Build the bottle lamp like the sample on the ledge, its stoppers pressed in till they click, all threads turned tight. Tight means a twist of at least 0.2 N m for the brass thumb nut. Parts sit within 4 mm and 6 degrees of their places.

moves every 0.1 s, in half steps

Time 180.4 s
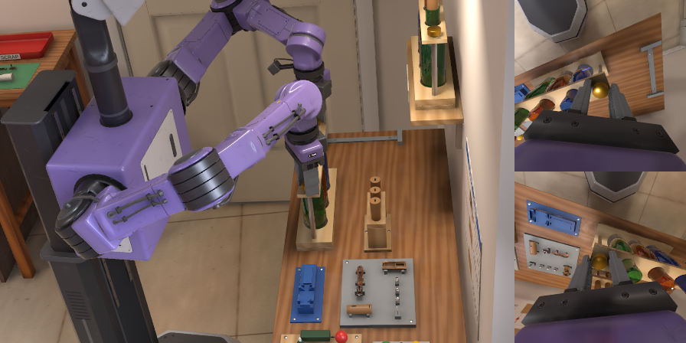C537 R488780608500600500464500593034e446713537 L495779666500600500562500579034e452735737

hold
hold
R500500500500500500467 L500498500500500500466
hold
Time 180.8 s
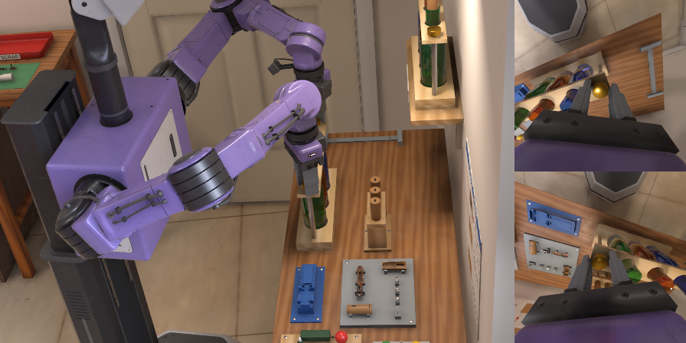C537 R488780608500600500464500593029e446712536 L495779666500600500562500579034e452735737

hold
R500500500
R500500500500526500500 L499500498500524500500
R500500500500570500500e497494503 L499500498500568500500
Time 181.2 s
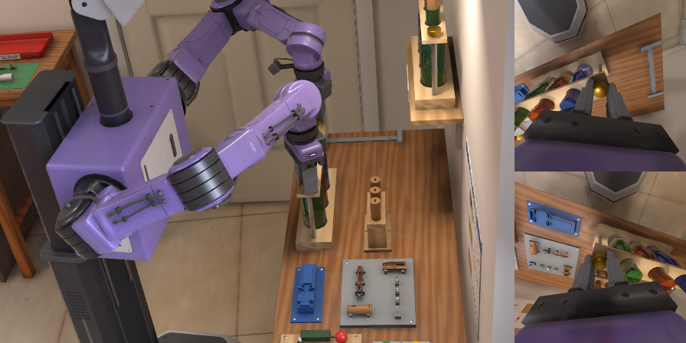C537 R488780608500600500467500594026e446712536 L495779666500600500564500577026e452735737

R500500500500610500500 L498500500500610500500
R500500500500630500500 L500500500500632500500
R500500500500638500500 L500500500500638500500
R500500500500638500500 L500500500500638500500
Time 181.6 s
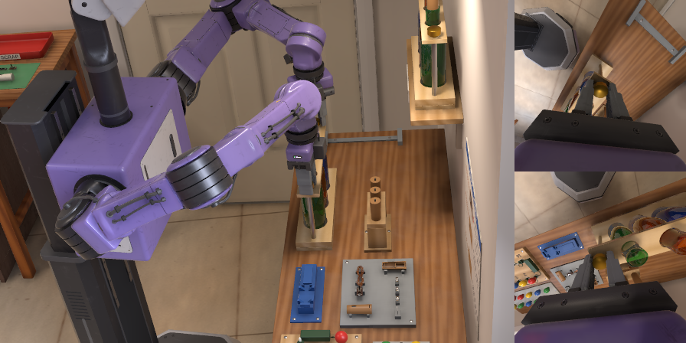C537 R488780608500600500536500593026e445712537 L495779666500600500598500518026e451734737

R500500502500638500500 L500500500500638500500
R501500502500638500500 L500500500500640500500
R501500502500640500500e497494503 L500500500500640500500
R501500502500640500500 L500500500500640500500
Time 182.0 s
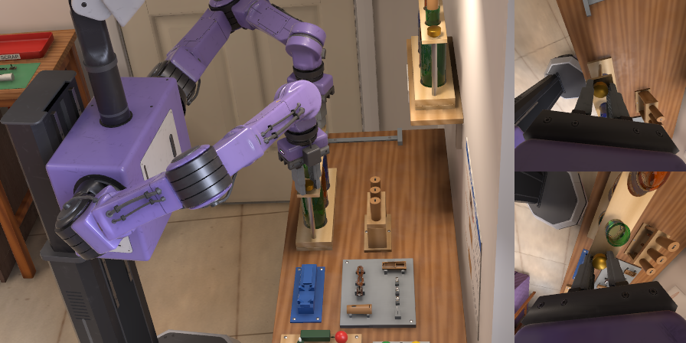C537 R488780608500600500593500537026e445711537 L495779666500600500580500440026e451733737

R501500502500640500500 L500500498500638500500
R501500502500638500500 L500500498500638500500
R501500502500638498500 L500500498500640500500
R501502502500638498500 L500500498498640500500
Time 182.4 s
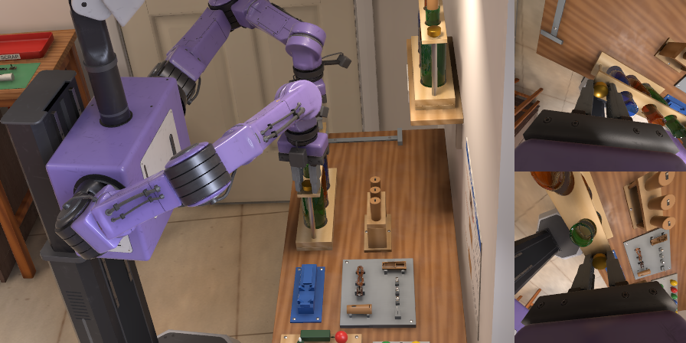C537 R488780608500600499590500456026e445710538 L495779666500600500510500400026e451732737

R501502502500640498500e497492503 L500500498500640500500
R501500502500640498500 L500500498500638500500
R501500502500640498500 L500500498500640500500
R501500502500638498500 L500500498500640500500
